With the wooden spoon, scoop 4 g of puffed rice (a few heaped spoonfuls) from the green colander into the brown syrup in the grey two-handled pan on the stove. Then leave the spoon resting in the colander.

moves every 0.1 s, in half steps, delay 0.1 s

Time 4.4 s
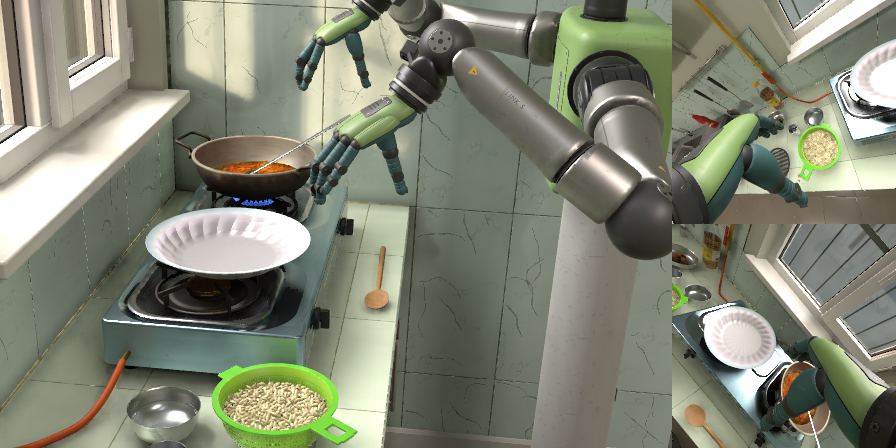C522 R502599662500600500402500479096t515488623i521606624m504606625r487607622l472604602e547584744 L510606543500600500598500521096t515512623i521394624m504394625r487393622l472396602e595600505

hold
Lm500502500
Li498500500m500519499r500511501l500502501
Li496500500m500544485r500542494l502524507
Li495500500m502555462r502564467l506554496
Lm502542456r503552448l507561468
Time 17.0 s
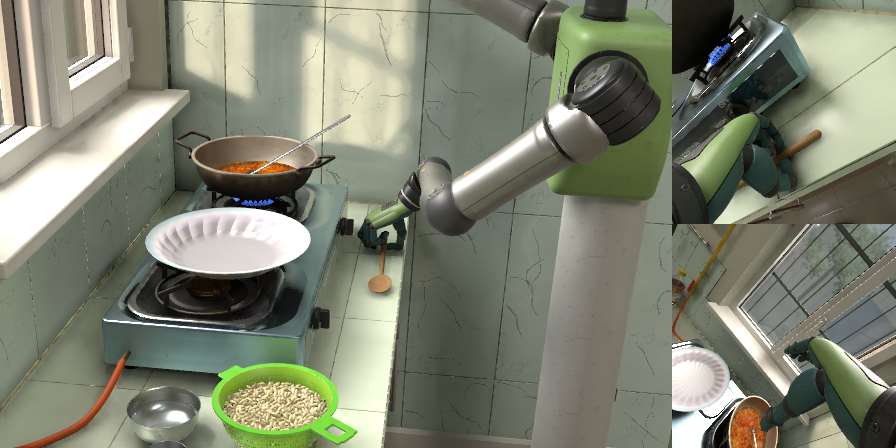C522 R507551661460592506410462478096t515488623i521606624m504606625r487607622l472604602e550557740 L530708714500600500599500490010t518471606i518436608m506456575r490460566l479461559e555646626

Lt500497500i500505500
Lt500497500i500505500
Lt500497500i501505500
Lt500497500i501505500
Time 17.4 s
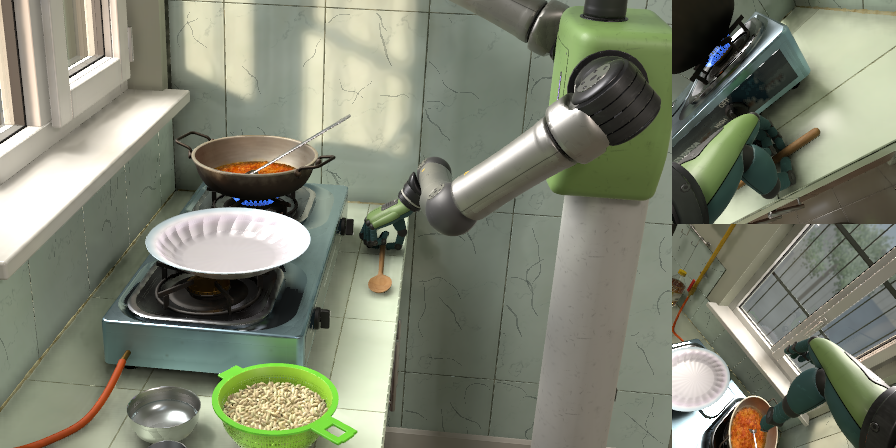C522 R507551661460592506410462478096t515488623i521606624m504606625r487607622l472604602e550557740 L530707714500600500599500490004t518468607i518441608m506456575r490460566l479461559e555646626

Li500502500
Lt501495497i501505497m500500499r500499499
L500504500t502486492i503513492m500500497r500500497l500500498
Lt503479486i504519486l501500497
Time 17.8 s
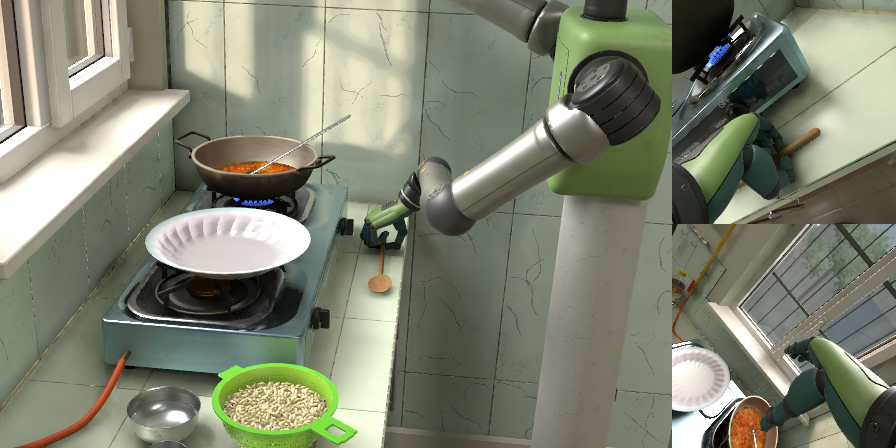C522 R507551661460592506410462478096t515488623i521606624m504606625r487607622l472604602e550557740 L530708714500600500599500490001t518466606i519443607m506456574r490460566l479461559e555646626

Lt502480488i504518488m500500497r500500497
Lt502479488i504519488m500500497r500500497l501499497
L500504500m500500497r500500497
Li504520487m500500497r500500497l500500498
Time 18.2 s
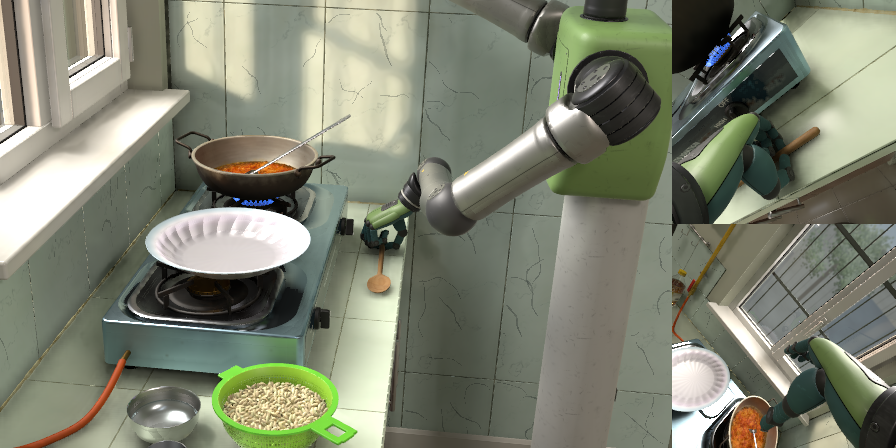C522 R507551661460592506410462478096t515488623i521606624m504606625r487607622l472604602e550557740 L530708714500600500599500490000t518464605i519444607m506456570r490460562l479461556e555646626

Lm500500497r500500497l500500498
hold
Lm500500497r500499498l500499498
hold
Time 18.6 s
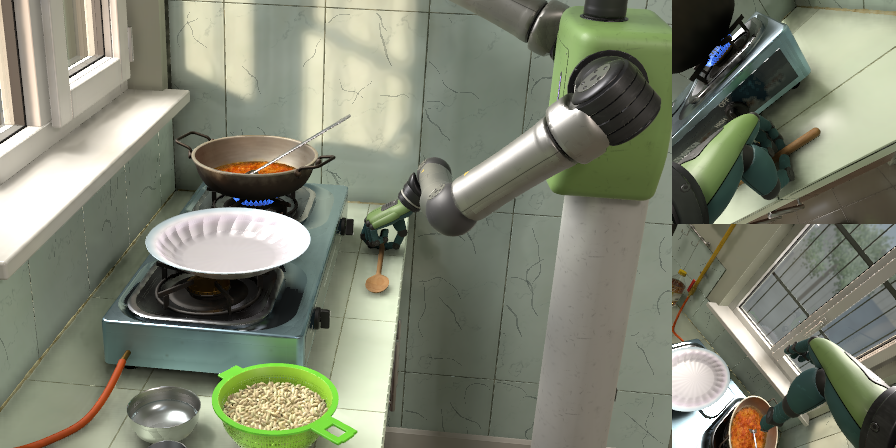C522 R507551661460592506410462478096t515488623i521606624m504606625r487607622l472604602e550557740 L530708714500600500600500490000t518464605i519444607m506456567r490460559l479460553e555646626

Lm500500497r500499498
hold
Lm500499498r500499499l500499499
hold
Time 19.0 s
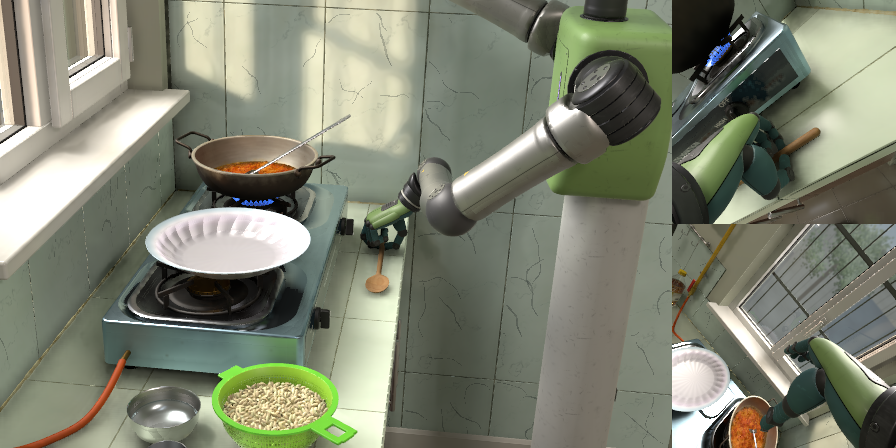C522 R507551661460592506410462478096t515488623i521606624m504606625r487607622l472604602e550557740 L530708714500600500600500490000t518464605i519444607m506456563r490459557l479460552e555646626

hold
L504498501r499499499
L508492499
L513480497
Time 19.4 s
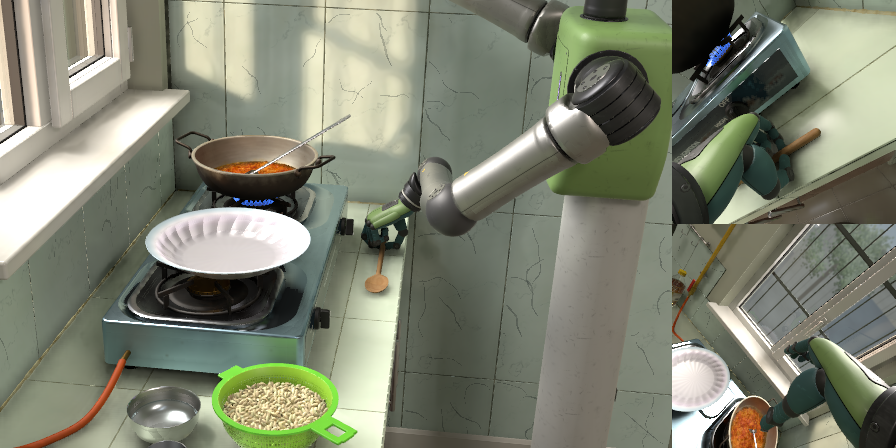C522 R507551661460592506410462478096t515488623i521606624m504606625r487607622l472604602e550557740 L531707714500600500599500490000t517464605i519444607m506455563r490458556l478459551e555646626

L515468494e488494490
L516456484500502500500e480492481
L514446470500504500500e476494467
L510440454498506499500e470494452
